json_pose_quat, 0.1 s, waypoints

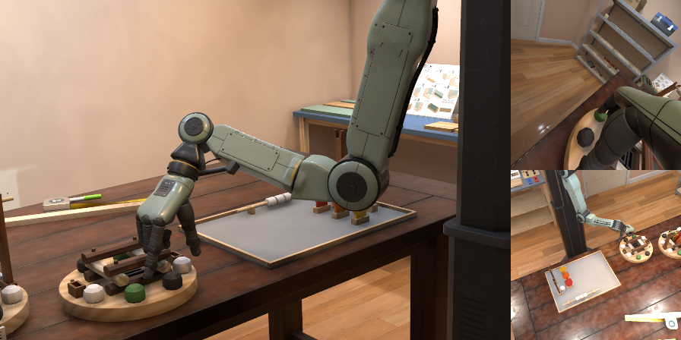R 443 283 998, 0 0 -100, -13 99 0, 81, tips 20 -13 147, 20 120 150, 7 53 90, -13 48 80. Base. Camera -618 1059 1504, 70 -67 -25, -70 -71 -5
{"arm": {"position": [0.443, 0.283, 0.998], "rotation": [0.001, 0.063, -0.998, 0.002], "gripper": 0.081, "thumb": [0.020, -0.013, 0.147], "index": [0.020, 0.120, 0.150], "middle": [0.007, 0.053, 0.090], "ring": [-0.013, 0.048, 0.080]}, "base": [0.000, 0.000, 0.000]}

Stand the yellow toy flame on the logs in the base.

{"arm": {"position": [0.442, 0.254, 1.002], "rotation": [-0.003, 0.019, -1.000, -0.001], "gripper": 0.066, "thumb": [0.020, -0.002, 0.148], "index": [0.020, 0.115, 0.150], "ring": [-0.013, 0.048, 0.079]}}
